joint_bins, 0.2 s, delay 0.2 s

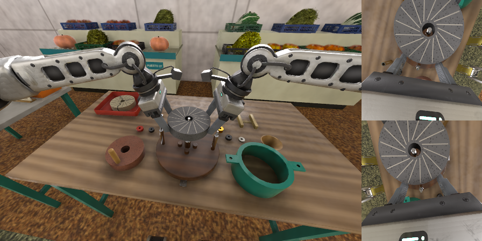R joints 103 40 -96 107 -76 69 -26, 437 -75 167, 8 34 -94, 100 0 8, 74. L joints 97 39 -88 106 -80 74 -24, 436 68 169, 8 -34 -94, -100 0 -8, 74. Torso joints 378. Base. Head 3 41. Camera 124 5 439, 75 5 -66, 6 -100 0

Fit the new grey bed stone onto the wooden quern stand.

118 128 123 128 117 119 128 171 118 128 122 128 117 119 128 150 128 128 128 128 128 128
